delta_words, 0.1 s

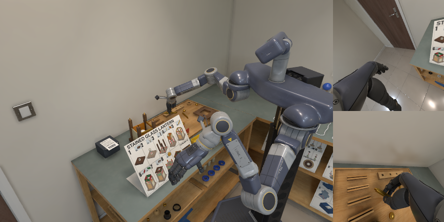R -15 843 1466, -1 100 -1, -2 1 100, 4, tips 15 36 125, 24 55 126, 6 56 126, -10 42 56, -22 41 51. L 48 601 582, 0 100 0, 97 0 26, 96, tips 15 12 123, 21 -106 124, 4 -106 125, -13 -107 122, -28 -104 102. Base. Camera 963, -2 49 87, 100 4 0

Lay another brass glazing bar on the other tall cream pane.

R left 32 up 28 near 36 ccw 17 close 4t502516495i498492497m500492496r500500500l501500500 L right 0 B500500500
